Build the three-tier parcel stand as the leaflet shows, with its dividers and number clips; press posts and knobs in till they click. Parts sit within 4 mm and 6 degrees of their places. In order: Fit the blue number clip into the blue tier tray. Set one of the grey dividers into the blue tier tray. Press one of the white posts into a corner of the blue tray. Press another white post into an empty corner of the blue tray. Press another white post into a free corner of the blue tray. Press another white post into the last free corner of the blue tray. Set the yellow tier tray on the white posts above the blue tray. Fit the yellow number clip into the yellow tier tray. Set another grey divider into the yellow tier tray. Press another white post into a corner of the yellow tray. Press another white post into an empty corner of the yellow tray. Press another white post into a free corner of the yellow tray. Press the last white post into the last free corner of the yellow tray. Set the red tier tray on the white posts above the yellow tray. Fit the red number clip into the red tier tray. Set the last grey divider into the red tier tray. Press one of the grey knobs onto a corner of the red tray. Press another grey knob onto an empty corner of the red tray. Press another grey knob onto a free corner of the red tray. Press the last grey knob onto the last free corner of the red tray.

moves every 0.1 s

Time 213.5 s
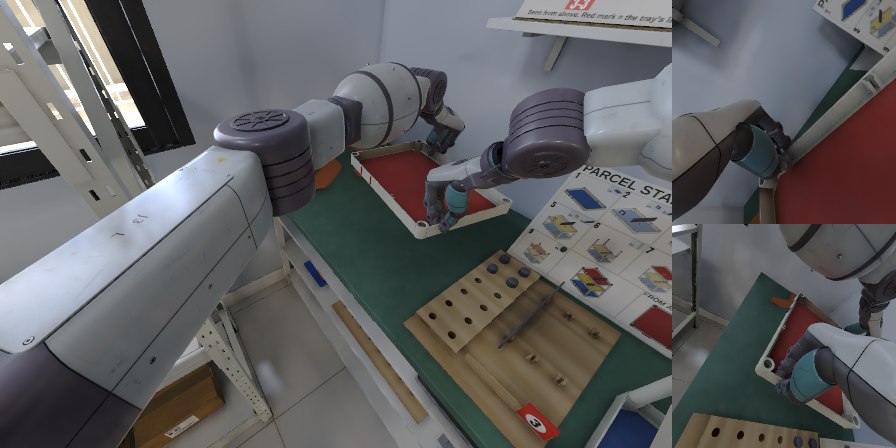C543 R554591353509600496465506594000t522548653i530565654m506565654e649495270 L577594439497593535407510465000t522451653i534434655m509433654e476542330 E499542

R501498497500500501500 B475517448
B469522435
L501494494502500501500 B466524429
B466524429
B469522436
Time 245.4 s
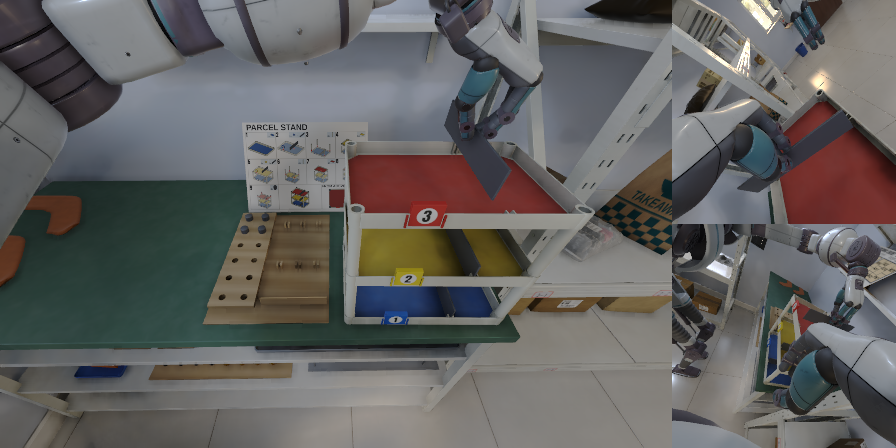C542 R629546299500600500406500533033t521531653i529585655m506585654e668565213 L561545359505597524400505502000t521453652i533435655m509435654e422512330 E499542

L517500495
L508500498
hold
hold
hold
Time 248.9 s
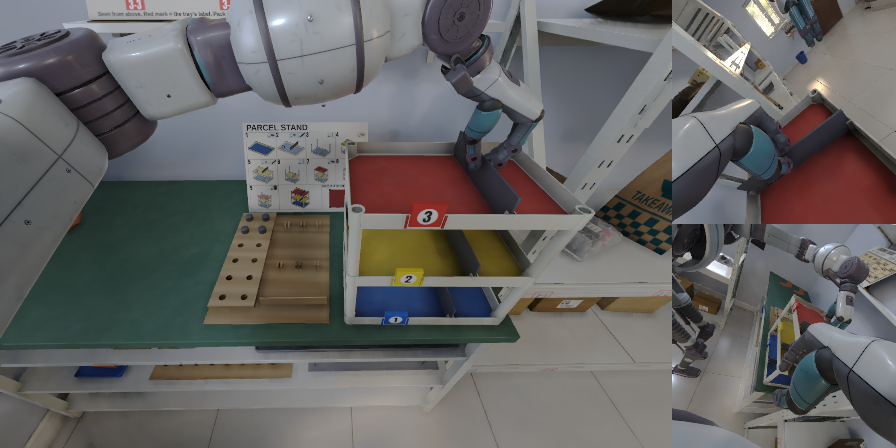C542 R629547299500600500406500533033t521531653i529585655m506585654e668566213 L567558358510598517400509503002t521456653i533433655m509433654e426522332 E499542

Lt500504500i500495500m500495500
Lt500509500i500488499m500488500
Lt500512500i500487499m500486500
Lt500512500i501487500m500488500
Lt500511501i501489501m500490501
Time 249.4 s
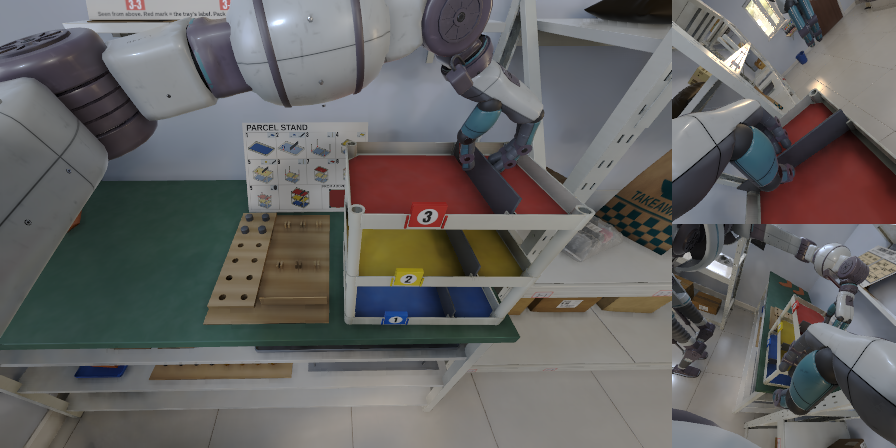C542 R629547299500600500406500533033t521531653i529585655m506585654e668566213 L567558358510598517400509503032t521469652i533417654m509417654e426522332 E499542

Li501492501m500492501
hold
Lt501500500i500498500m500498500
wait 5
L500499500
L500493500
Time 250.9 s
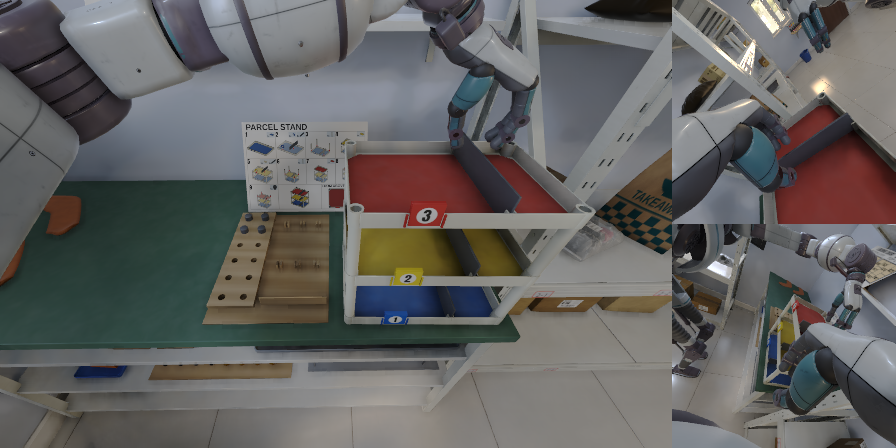C542 R629546299500600500406500533033t521531653i529585655m506585654e668565213 L558547361509598516400509498042t522473653i534411655m509411655e419517330 E499542

L444502519497490500500e455501487
L444505520497490500500e456504486
L445506520497490501500e458505485
L446505519498490501500e460505484
L445505519498490501500e460504482
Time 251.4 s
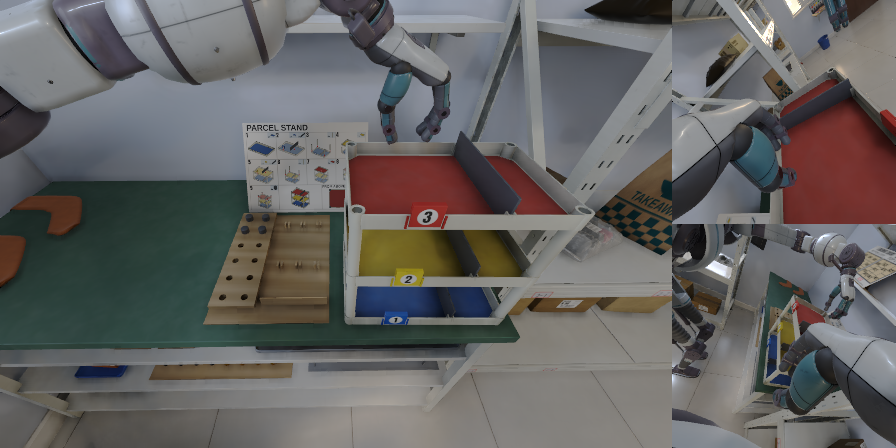C542 R629547300500600500406500533033t521531653i529585655m506585654e668566213 L534549370506599513402509481042t522473653i534411655m509411655e397519323 E499542

L444505519497489501500e463504482
L444504520497489501500e465503481
L445504520497490501500e467505481
L445507520498490501500e469506481
L446511519498490501500e471506481
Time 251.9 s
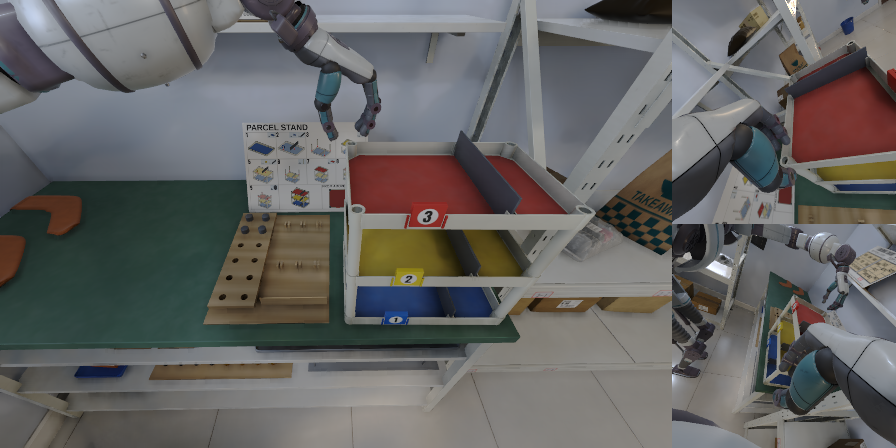C542 R629546299500600500406500533033t521531653i529585655m506585654e668566213 L506551379504599510407507464042t522473653i534411655m509411655e379522313 E499542

L451519517498491500500e473510482
L459532515498492500500e476516484
L465545513498493501500e480521487
L468547512499494501500e484521489
L469549512499494501500e484521488
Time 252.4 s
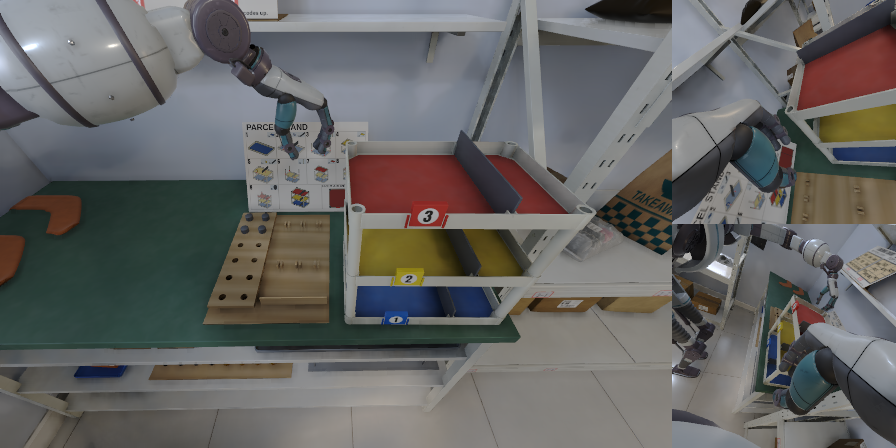C542 R629546299500600500406500533033t521531653i529585655m506585654e669565213 L484565387502600507413505451042t522473653i534411655m509411655e368529306 E499542

L468549511499494500500e485521488
L468548511499494500500e486520488
L468549511499494500500e487520488
L469549512499494500500e489520490
L468549512499494500500e490519490
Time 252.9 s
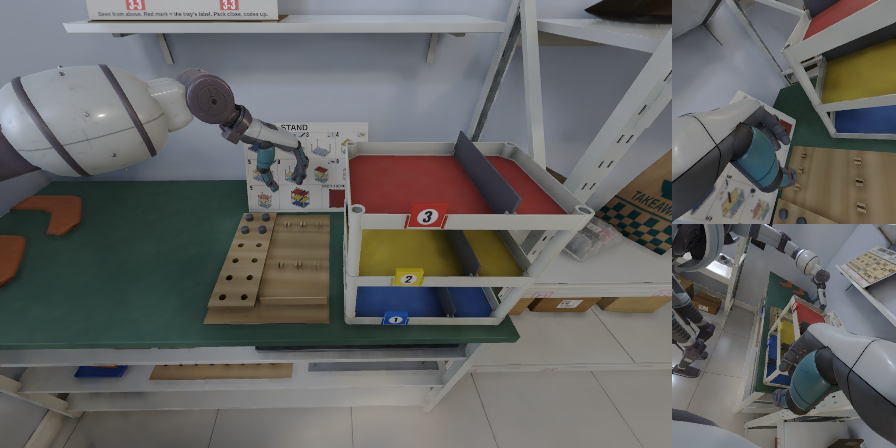C542 R629546299500600500406500533033t521531653i529585655m506585654e668566213 L466592394501600504419504441042t522473653i534411655m509411655e361540300 E499542

L468549512498494500500e492520491
L468546512499494501500e493517491
L468549511499494501500e494518492
L469549510499495500500e495518493
L471544510499495500500
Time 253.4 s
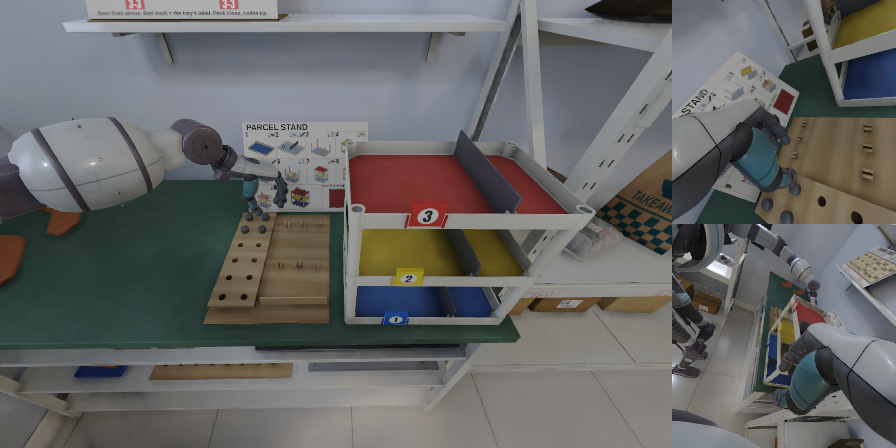C542 R629546299500600500406500533033t521531653i529585655m506585654e668565213 L450617399500600502426501433042t522473653i534411655m509411655e357549296 E499542

L475537509499495500500
L481528507500496501500
L487519505
L493511502500499500500
L496505501
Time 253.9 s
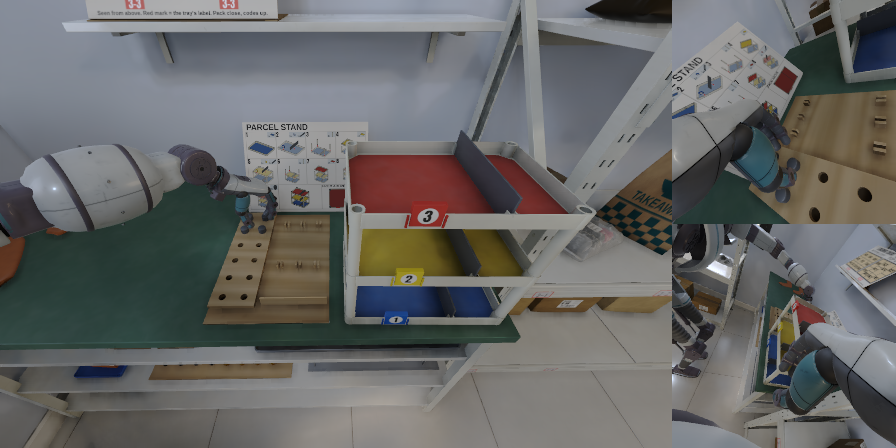C542 R629546299500600500406500533033t521531653i529585655m506585654e668565213 L442630402500600500429500429042t522473653i534411655m509411655e357555294 E499542

L499501501
hold
hold
hold
L499505500500499501500t500496500i500505500m500504500
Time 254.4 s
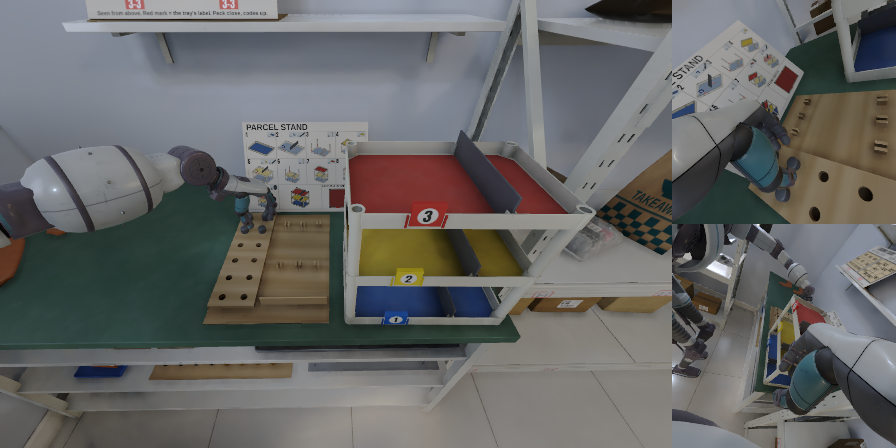C542 R629546299500600500406500533033t521531653i529585655m506585654e668565213 L441630402500600500430501429042t522473653i534411655m509411655e357555294 E499542

L498511501t500495500i500506500m500506500
L499519501t500495500i500506500
L500521501t500496500i500507500m500506500e503506502
L500519500t500496500i500506500m500506500
L500511500t500496500i500507500m500506500
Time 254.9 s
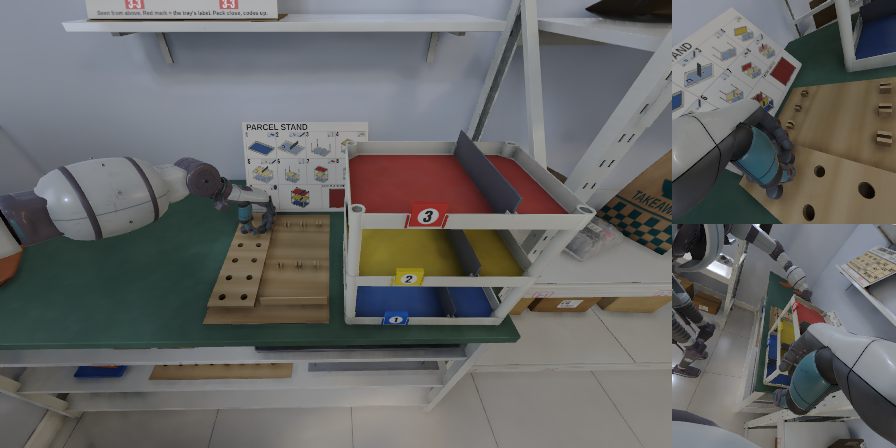C542 R629546299500600500406500533033t521531653i529585655m506585654e668565213 L441639403500600500430500428025t522466653i534422655m509421655e358557295 E499542

L500506500t500496500i500507500m500506500
L500502500t499496500i500507500m500506500
Lt499495500i500507499m500506500
Lt499500500i500501499m500506500
Lt501493498i499506498m499503498
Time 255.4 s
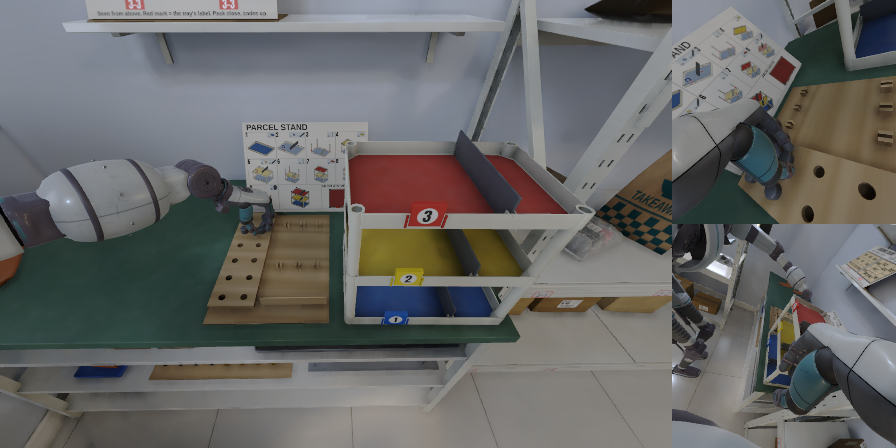C542 R629546299500600500406500533033t521531653i529585655m506585654e668565213 L441639403500600501430500428016t521464654i534427655m509428656e358558295 E499542

Lt502480494i498512496m499508495
L499498499t504468488i497517494m499514492
L500492499t504465487i496518493m499515493
L503480499t504466487i495519493m499516493
L508470499500501500500t504469489i496518493m498515493
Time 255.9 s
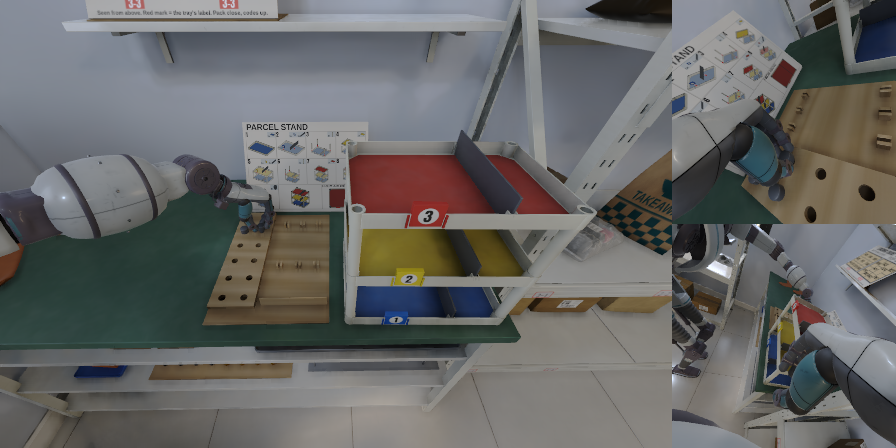C542 R629546299500600500406500533033t521531653i529585655m506585654e669565213 L442634402500600500430500428012t521461653i534428655m509428655e358557295 E499542

L520460498500502500500t503476492i497515494m499512494e503482507
L531455496500503501500t503477492e506479510
L537451496501504501500t503475491i495515494e509478513
L538452496501504501500t503476491m499510495e511480514
L537453496501504501500t503477492e512480514
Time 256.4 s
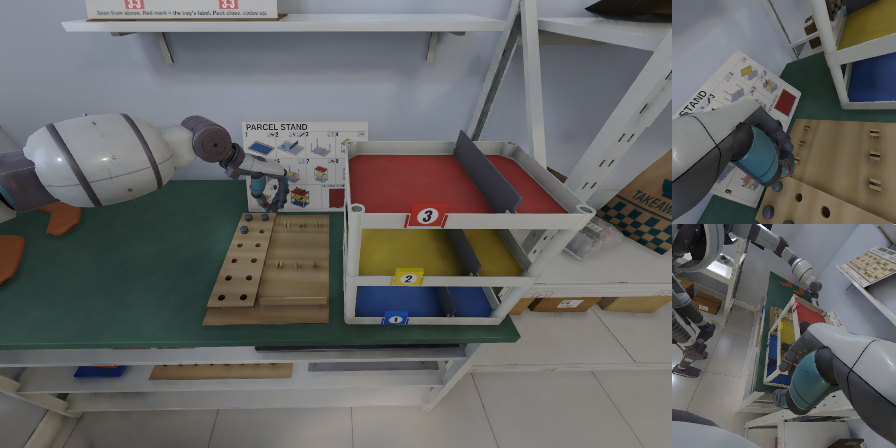C542 R629546299500600500406500533033t521531653i529585655m506585654e668565213 L457612401498600502426500433012t521461653i534428655m508429654e360547299 E499542

L537452496501503500500e514480515
L538451496501504500500e515480515
L538451496501504500500e517479516
L538452495501504501500e518479516
L537452496501504501500e520478516
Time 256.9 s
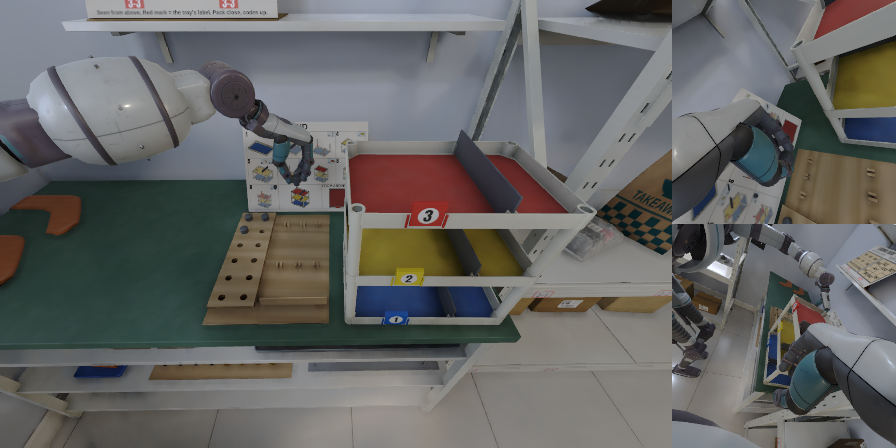C542 R629546299500600500406500533033t521531653i529585655m506585654e668565213 L476587398497600504422501438012t521461653i534428655m508429654e368537307 E499542

L537452496500504500500e523477517
L537451496500504500500e522476515
L537454495501503500500e525477516
L538453495501503501500e526476515
L539451496502504501500e529473515
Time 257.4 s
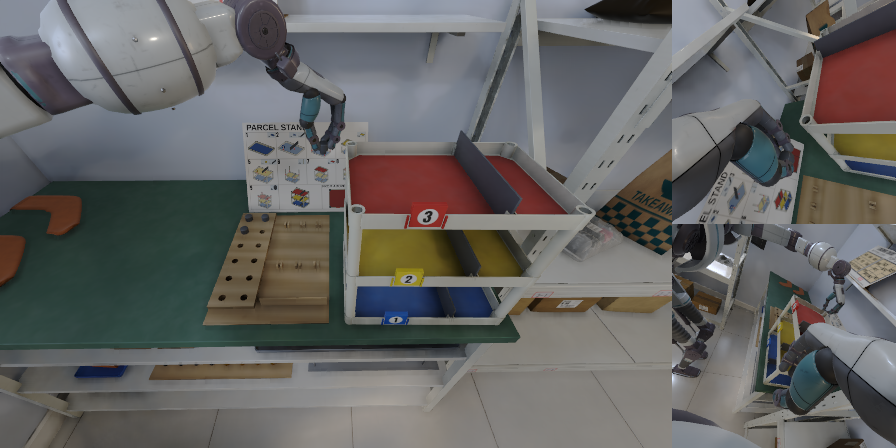C542 R629546299500600500406500533033t521531653i529585655m506585654e669565213 L495563396497600506418501443012t521461653i534428655m508429654e380525314 E499542

L541458495501504501500e532477516
L548466495501505500500e534481516
L554476494502506500500e538484517
L558486494502506501500t503475492i497517494e542489518
L560487493502506501500t503473490i496517493m500511495e545488517
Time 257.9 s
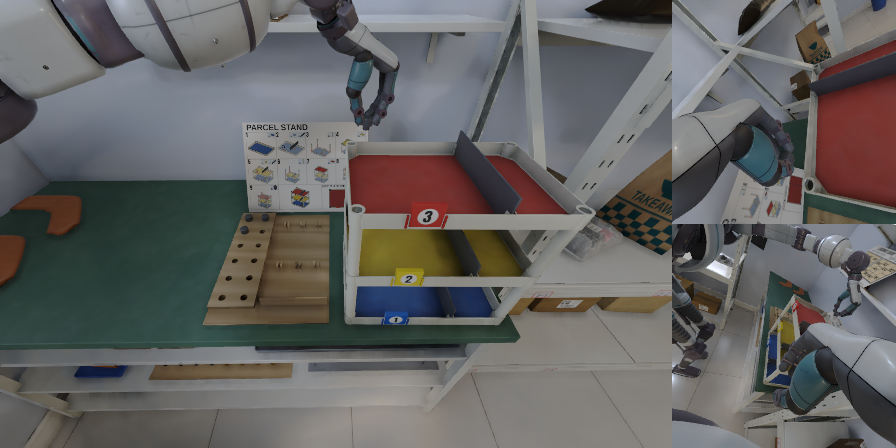C542 R629546299500600500406500533033t521531653i529585655m506585654e669565213 L517550394496600508414501450012t521461653i535428655m508429654e398516323 E499542

L560492493502506501500t503476492i496516494m500509496e546491516
L560490493502506501500t503477492e547490514
L560490493502506501500e549492512
L560489493502506500500e551490510
L560491493502506500500e551493508
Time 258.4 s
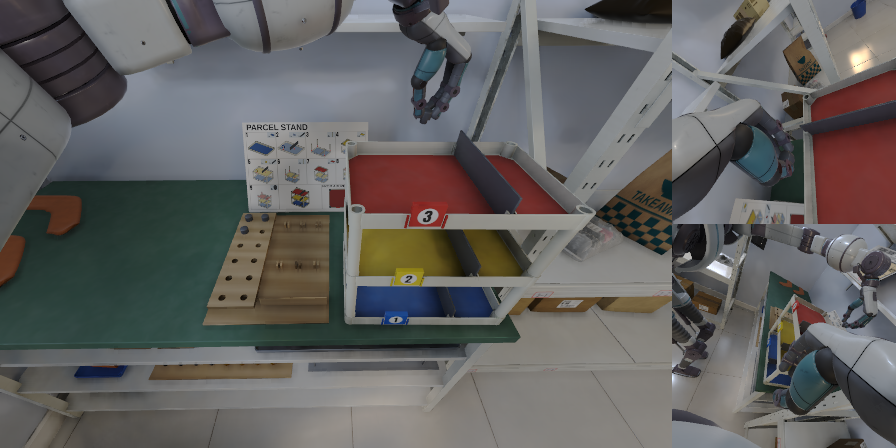C542 R629546299500600500406500533033t521531653i529585655m506585654e668565213 L550545390495599511408500460012t521461653i534428655m508429654e423511329 E499542

L559492493502506500500t503473491i496518493m500511495e552493506
L559497493502506501500t504470489i496520492m500512494
L559502494503506501500t504467487i496521491m500514493
L558511494503505500500m499514493e552504502
L555516494502505500500e549507500
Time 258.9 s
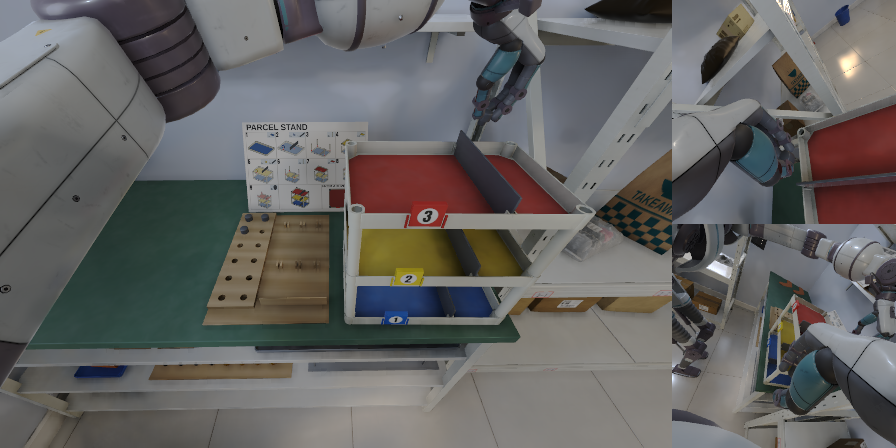C542 R629546299500600500406500533033t521531653i529585655m506585654e668565213 L577545387495599515405500468011t521460653i536429655m509429654e450510331 E499542

L548517495502505500500e544507499
L540516495502504500500
L529510497502503500500
L519506498
L508503499t504473491i495518493m500511495
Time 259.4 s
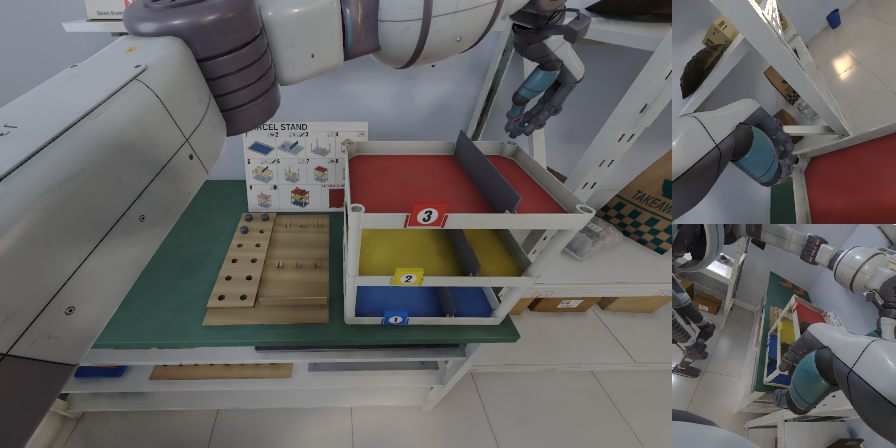C542 R629546299500600500406500533033t521531653i529585655m506585654e668565213 L596551385495598517403500474011t521460653i535429655m508429654e468513330 E499542

L502501500t504477493i495516494m500509496
hold
L500500500
hold
hold
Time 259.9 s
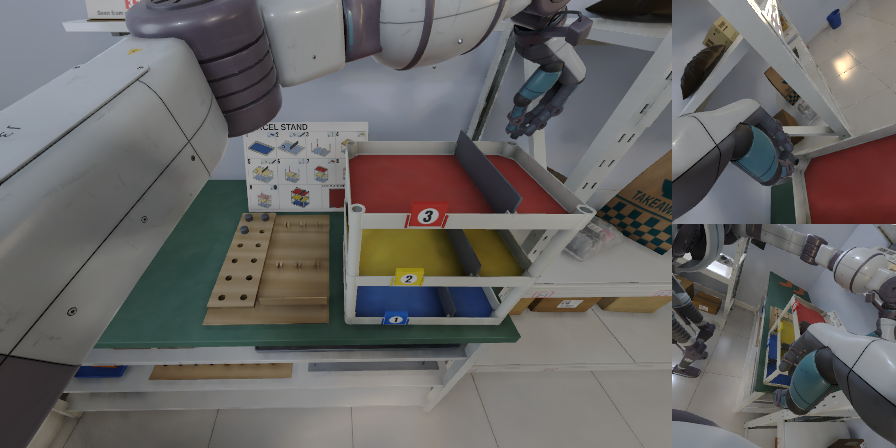C542 R629546299500600500406500533033t521531653i529585655m506585654e668565213 L596551385496598517403500474012t521461653i534428655m508429654e468513330 E499542

L501505501500501500500
L501509502
L501511502
L500508501
L501505498
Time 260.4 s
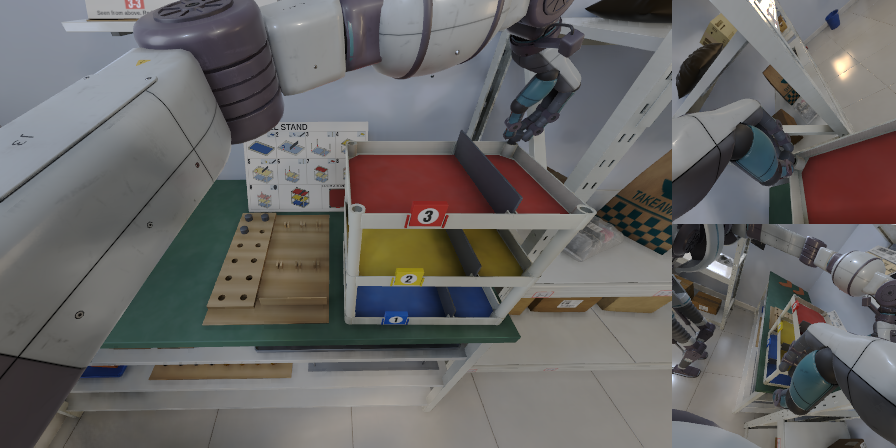C542 R629546299500600500406500533033t521531653i529585655m506585654e668565213 L596555385496598517403500475012t521461653i534428655m508429654e469516330 E499542

L501504497499500500500t504475491i496518493
L500505500495500499500t504472490i496520492m500511495
L499505504492500498500t504473490i496519492
L499504504493500498500t504475491m500510495
Lt504476492i495517493
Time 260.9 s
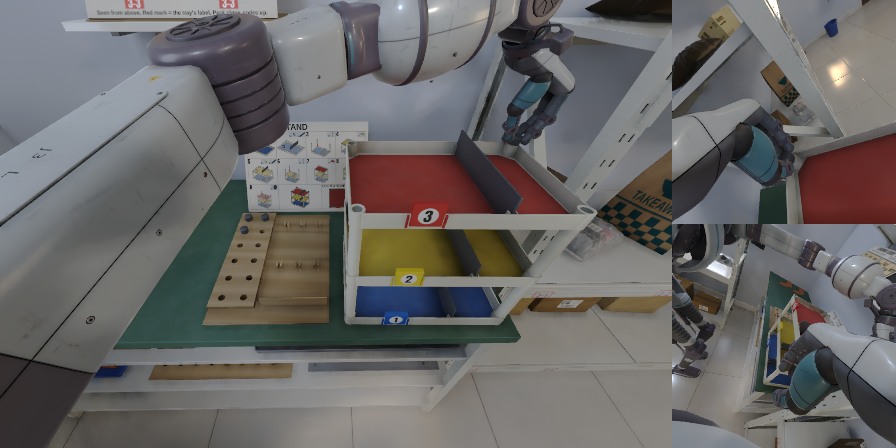C543 R629546299500600500406500533033t521531653i529585655m506585654e668565212 L596557385498600509403500475012t521461653i535429655m509429654e470519330 E499542

Lt504475491i495517493
L500500500500500500500t504476492m499509496
hold
hold
hold
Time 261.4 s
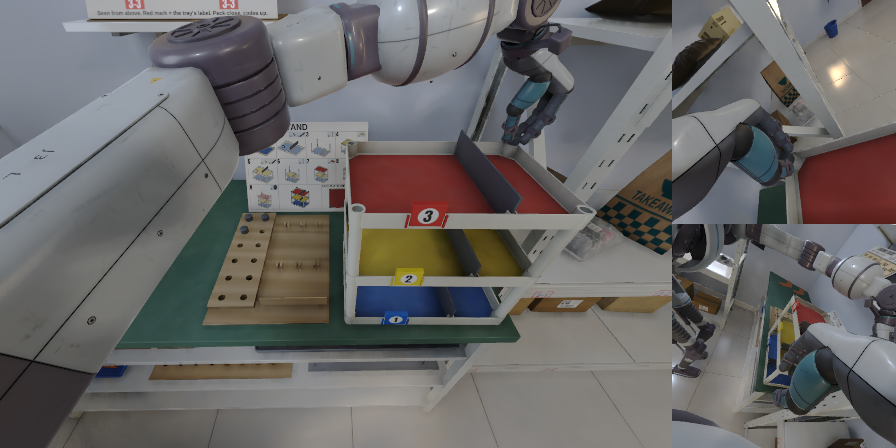C542 R629546299500600500406500533033t521531653i529585655m506585654e668565213 L596557385498600509403500475012t521461653i534428655m508429654e470520331 E499542

L499502502495500499500e503495499
L499504504492500498500e503496498
L499509504493500498500t504475491e504500500
L500515502t505471489i496520492m500511495
L500519501t505468487i496521491m500512494
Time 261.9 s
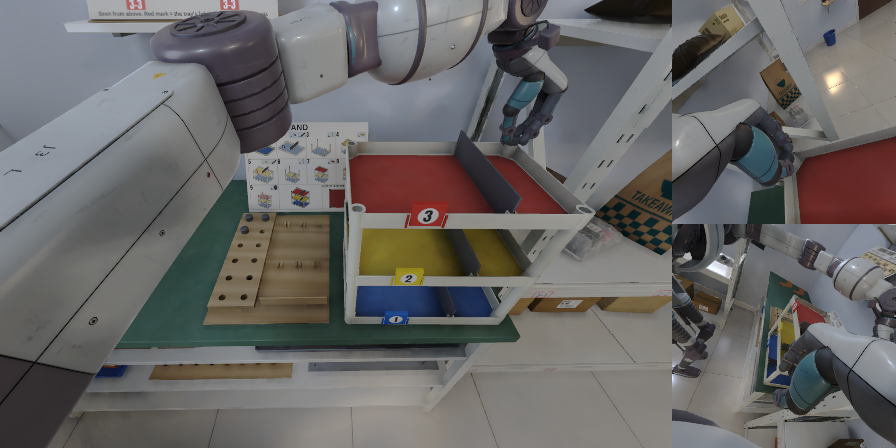C542 R629546299500600500406500533033t521531653i529585655m506585654e669566213 L596558386501600501403501475012t521461653i533428655m508429654e471519331 E499542

L500522501t504467487i497520493m500515493
L500522502i497519492
hold
hold
hold
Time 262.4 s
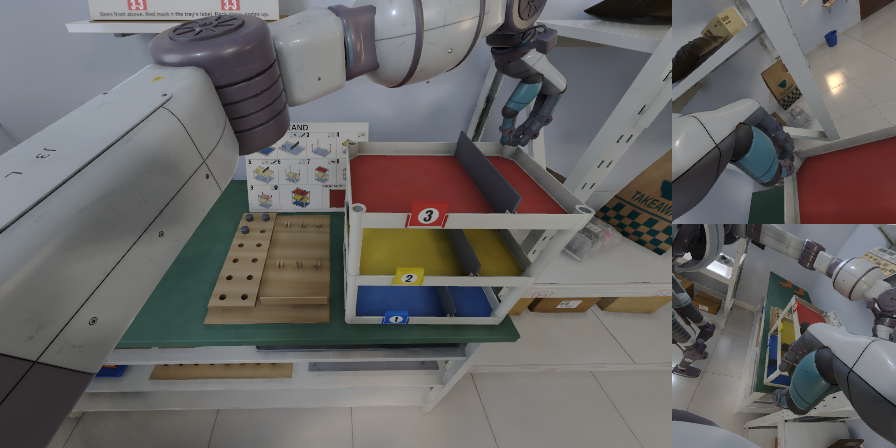C542 R629546300500600500406500533033t521531653i529585655m506585654e669566214 L597558387502600502403502475012t522461653i535429655m509429654e470519332 E499542

L501511501t502475491i496514495m499511495
L501502501t501491498i499505499m500504499
L501501501t500501500i500500499m500500499
Li500499500m500499500
L500500500t500500499
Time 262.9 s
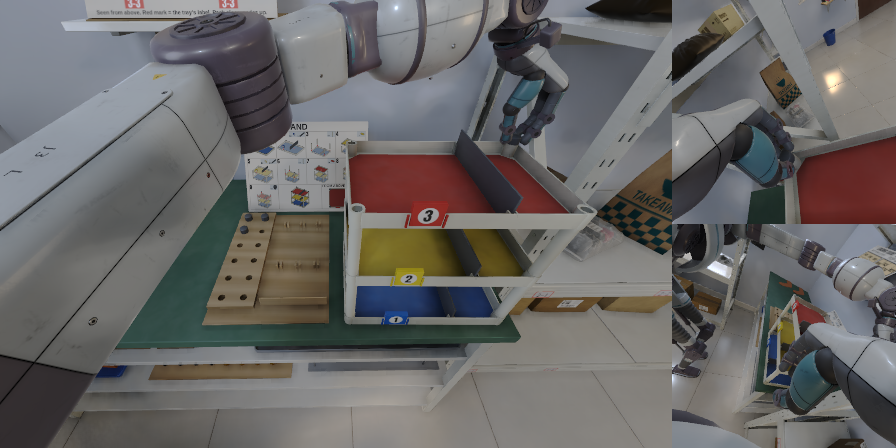C542 R629546299500600500406500533033t521531653i529585655m506585654e668565213 L596557386500600501403501475015t522463653i536427655m509429653e471519330 E499542

L500497500i500499500m500498500
L500488500t500502500i500498500m500496500
L496479500t500506500i500492499m500490500e497486497
L479475501500498500500t500510500i498487499m500488500e479483500
L460478503500496500500t500510501i498487500m500488501e459485503
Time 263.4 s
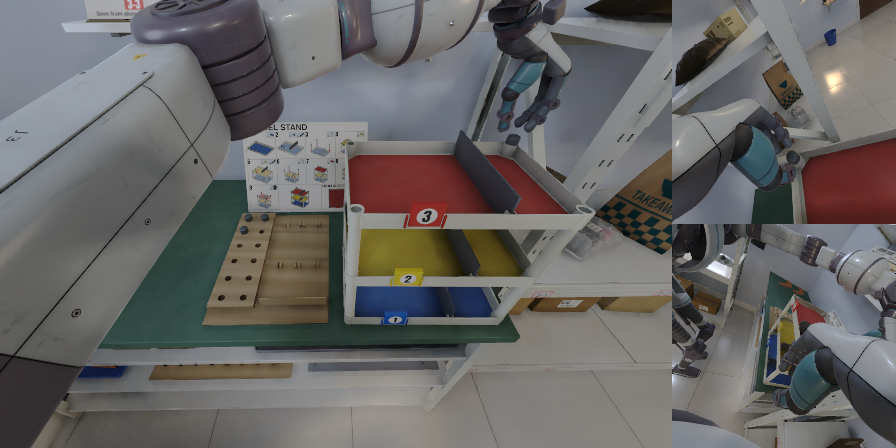C542 R629546299500600500406500533033t521531653i529585655m506585654e668565213 L591550386500600501404500474034t522471653i535416654m509416654e468515330 E499542

L445483506500495500500e446490505
L440486507499495500500t500502500e443492503
L439493506499495500500t500499500e442497502
L441496506499495500500m500499500e442498499
L441503505499494500500e443501497
